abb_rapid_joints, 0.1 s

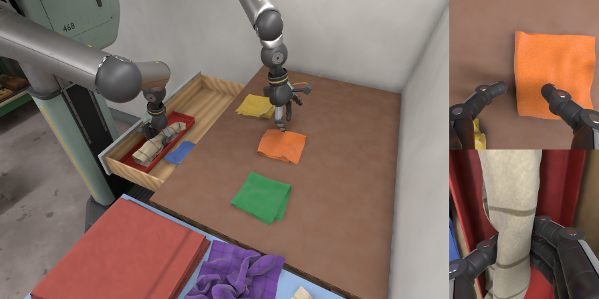R joints 73 -9 -121 101 -62 -13 15, 222 70 713, -17 -1 -98, -98 -8 17, 14, tips 0 -30 145, 23 3 146, 0 1 146, -23 1 146. L joints 98 26 -123 76 -53 0 -126, 690 210 866, 29 1 -96, 2 -100 -1, 40, tips 0 30 145, 23 -102 129, 0 -28 147, -23 -101 131. Torso joints 739. Base. Camera 844 -506 1429, -34 63 -70, 89 46 -2
T_ROB_R: MoveAbsJ [72.7,-8.9,-121.4,101.2,-62.1,-12.8,14.6], vmax, fine, tool0;
T_ROB_R: g_MoveTo 14.0;
T_ROB_R: Set_thumb [0.0,-30.4,144.7];
T_ROB_R: Set_index [23.0,3.3,146.0];
T_ROB_R: Set_middle [0.0,1.3,146.3];
T_ROB_R: Set_ring [-23.0,0.7,145.6];
T_ROB_L: MoveAbsJ [98.3,25.6,-123.2,76.2,-53.1,0.1,-125.9], vmax, fine, tool0;
T_ROB_L: g_MoveTo 39.8;
T_ROB_L: Set_thumb [0.0,29.8,145.0];
T_ROB_L: Set_index [23.0,-102.4,129.3];
T_ROB_L: Set_middle [0.0,-27.7,146.8];
T_ROB_L: Set_ring [-23.0,-100.9,130.8];
Set_torso [738.9];
Set_base [0.0,0.0,0.0];

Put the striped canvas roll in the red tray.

T_ROB_R: MoveAbsJ [72.5,-8.9,-121.7,100.8,-61.8,-12.9,14.2], vmax, fine, tool0;
T_ROB_R: g_MoveTo 0.4;
T_ROB_R: Set_thumb [0.0,-14.5,139.9];
T_ROB_R: Set_index [23.0,-2.7,143.4];
T_ROB_R: Set_middle [0.0,-5.6,143.3];
T_ROB_R: Set_ring [-23.0,-5.6,142.7];
T_ROB_L: g_MoveTo 39.9;
T_ROB_L: Set_thumb [0.0,29.7,145.1];
T_ROB_L: Set_index [23.0,-102.3,129.4];
T_ROB_L: Set_middle [0.0,-27.6,146.8];
T_ROB_L: Set_ring [-23.0,-103.0,129.4];
